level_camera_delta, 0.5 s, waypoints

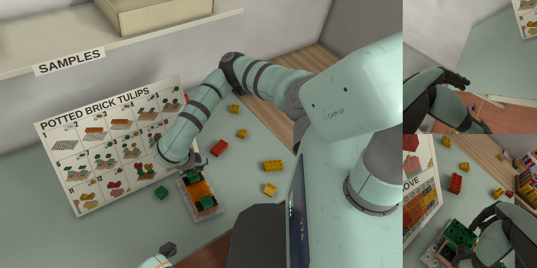R 5 802 552, -15 99 6, 90 11 42, 17, tips 15 18 92, 15 57 92, 5 38 53. L -138 644 154, 0 100 0, 99 0 -16, 81, tips 13 10 103, 18 -89 104, 3 -90 105. Base. Camera 1630, 3 75 66, 100 -4 0

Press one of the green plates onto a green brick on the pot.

R507510500514501496485t500515493i503484492m500500500 L499500500500500500500
